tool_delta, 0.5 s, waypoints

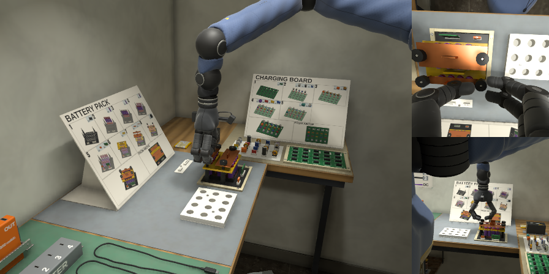R 10 433 950, 0 100 3, -32 3 -95, 20, tips 0 -22 158, 15 20 160, -15 20 160. Base. Camera 1320, 0 35 94, 100 -1 0

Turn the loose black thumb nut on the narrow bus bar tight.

R499501500501500387499t500500500i500500500m500500500 B500500500
